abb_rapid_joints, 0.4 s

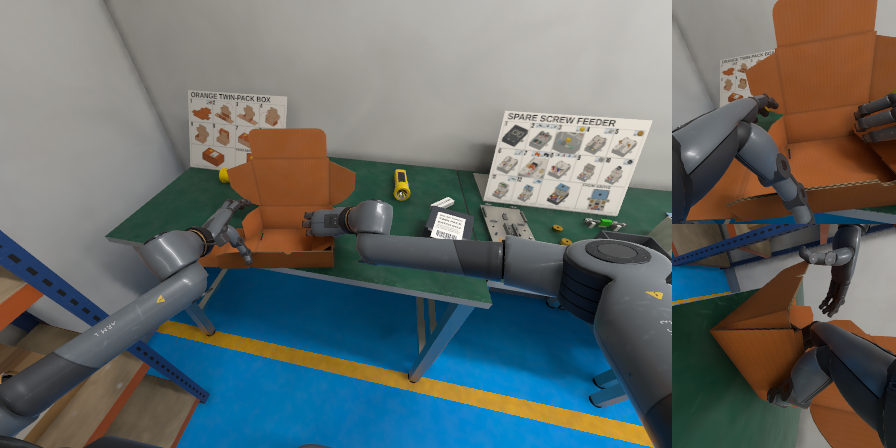R joints 73 34 -89 90 41 -17 -10, 635 126 851, 66 16 -74, -16 98 6, 53, tips 16 12 124, 27 81 125, 6 82 125, -16 82 121. L joints -13 60 -9 125 13 -37 82, 554 312 890, 45 -38 -81, -87 -39 -31, 96, tips 18 37 106, 32 -129 107, 6 -130 108, -20 -130 104. Torso joints 594. Base. Head 9 43. Camera 131 13 1354, 72 12 -68, 16 -99 0
T_ROB_R: MoveAbsJ [73.0,34.0,-88.9,89.6,41.1,-17.4,-9.9], vmax, fine, tool0;
T_ROB_R: g_MoveTo 52.9;
T_ROB_R: Set_thumb [16.5,11.9,123.5];
T_ROB_R: Set_index [26.7,81.0,124.6];
T_ROB_R: Set_middle [5.6,81.6,124.6];
T_ROB_R: Set_ring [-15.7,81.7,121.0];
T_ROB_L: MoveAbsJ [-13.4,60.1,-9.2,125.4,12.6,-36.8,82.0], vmax, fine, tool0;
T_ROB_L: g_MoveTo 96.0;
T_ROB_L: Set_thumb [17.6,37.0,106.2];
T_ROB_L: Set_index [31.7,-129.3,107.3];
T_ROB_L: Set_middle [5.6,-130.3,108.0];
T_ROB_L: Set_ring [-20.4,-130.3,104.5];
Set_torso [593.5];
Set_base [0.0,0.0,0.0];
Set_head [9.1,43.0];

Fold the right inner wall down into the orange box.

T_ROB_R: MoveAbsJ [73.3,33.8,-89.0,89.5,41.2,-18.0,-9.8], vmax, fine, tool0;
T_ROB_R: g_MoveTo 38.1;
T_ROB_R: Set_thumb [17.3,13.0,123.5];
T_ROB_R: Set_index [25.7,74.9,124.4];
T_ROB_R: Set_middle [5.6,81.1,124.5];
T_ROB_R: Set_ring [-15.3,81.5,121.0];
T_ROB_L: MoveAbsJ [-8.9,68.2,-11.7,124.1,27.8,-39.3,82.3], vmax, fine, tool0;
T_ROB_L: Set_thumb [16.5,32.0,110.2];
T_ROB_L: Set_index [31.6,-124.8,110.3];
T_ROB_L: Set_middle [5.6,-128.3,109.8];
T_ROB_L: Set_ring [-19.4,-123.9,109.9];
Set_torso [591.9];
Set_head [9.3,42.9];
